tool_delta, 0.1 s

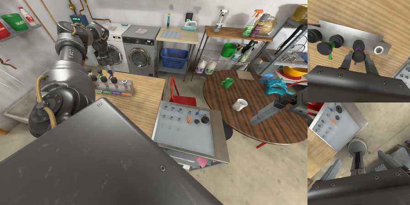R 303 232 81, 0 100 0, 75 0 -67, 110. L -349 510 700, 0 100 0, 99 0 -13, 36. Base. Head 42 53. Camera 1591, 0 80 60, 100 0 0

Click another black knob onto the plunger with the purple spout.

R500501500 L499500500500499499491 B500500500
